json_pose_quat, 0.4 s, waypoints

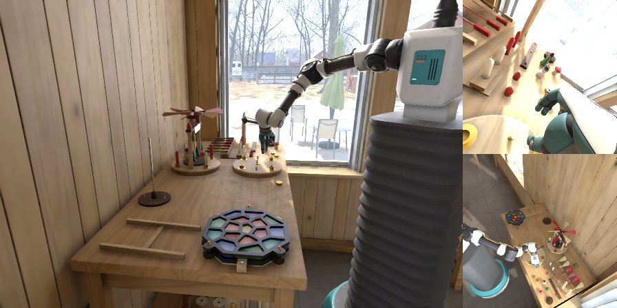R 136 -680 70, 0 1 -100, -81 -58 0, 43, tips 15 18 124, 23 76 125, 6 76 125, -10 40 66, -22 39 60. Base. Camera 1182 373 489, -59 -75 -29, -79 62 0
{"arm": {"position": [0.136, -0.680, 0.070], "rotation": [0.004, -0.890, 0.457, 0.002], "gripper": 0.043, "thumb": [0.015, 0.018, 0.124], "index": [0.023, 0.076, 0.125], "middle": [0.006, 0.076, 0.125], "ring": [-0.010, 0.040, 0.066], "little": [-0.022, 0.039, 0.060]}, "base": [0.000, 0.000, 0.000]}

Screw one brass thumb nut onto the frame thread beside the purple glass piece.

{"arm": {"position": [0.003, -0.746, 0.042], "rotation": [0.001, -0.760, 0.650, -0.001], "gripper": 0.044, "thumb": [0.015, 0.017, 0.124], "middle": [0.006, 0.077, 0.125]}}
